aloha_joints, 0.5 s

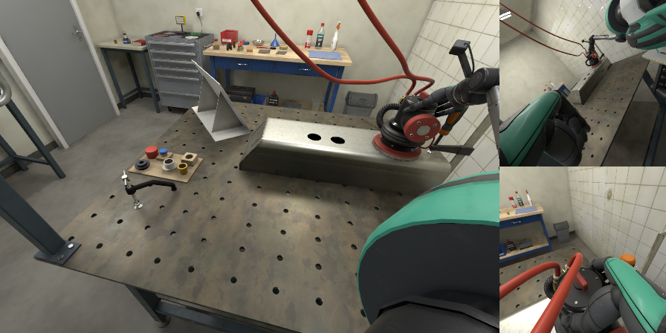R joints -10 59 60 77 41 -66 56, 339 -813 290, 64 1 -77, 3 -100 2, 77, tips 24 5 124, 21 97 124, 2 97 124, -13 93 122, -27 88 110. L joints 114 97 -101 105 -31 82 105, 346 320 337, 6 -42 -91, -9 90 -42, 0, tips 21 -44 80, 17 -47 124, 6 -44 75, -10 -40 66, -22 -38 60. Torso joints 346. Base. Head -32 38. Camera 89 -45 564, 65 -42 -64, -53 -85 2
[1.986, 1.689, -1.771, 1.835, -0.533, 1.430, 1.839, 0.00, 0.021, -0.044, 0.080, 0.017, -0.047, 0.124, 0.006, -0.044, 0.075, -0.010, -0.040, 0.066, -0.022, -0.038, 0.060, -0.183, 1.024, 1.039, 1.347, 0.724, -1.154, 0.981, 0.80, 0.024, 0.005, 0.124, 0.021, 0.097, 0.124, 0.002, 0.097, 0.124, -0.013, 0.093, 0.122, -0.027, 0.088, 0.110, 0.346, 0.000, 0.000, 0.000, -0.560, 0.662]

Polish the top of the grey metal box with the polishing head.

[1.986, 1.688, -1.771, 1.836, -0.534, 1.428, 1.840, 0.00, 0.021, -0.044, 0.080, 0.017, -0.048, 0.125, 0.006, -0.044, 0.074, -0.010, -0.040, 0.066, -0.022, -0.039, 0.060, -0.200, 0.989, 1.079, 1.393, 0.731, -1.187, 0.964, 0.64, 0.021, 0.066, 0.103, 0.021, 0.065, 0.124, 0.004, 0.072, 0.123, -0.012, 0.087, 0.122, -0.027, 0.088, 0.109, 0.346, 0.000, 0.000, 0.000, -0.559, 0.662]
